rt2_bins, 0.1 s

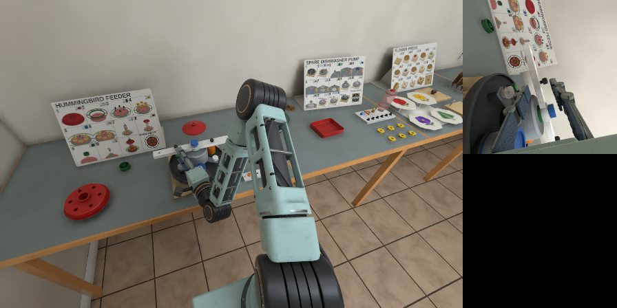R 579 128 162, 97 26 -1, 1 -1 100, 45. Base. Camera -3 110 727, 67 -22 -71, -31 -95 0

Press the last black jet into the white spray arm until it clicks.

0 133 129 128 128 128 128 171 128 128 128
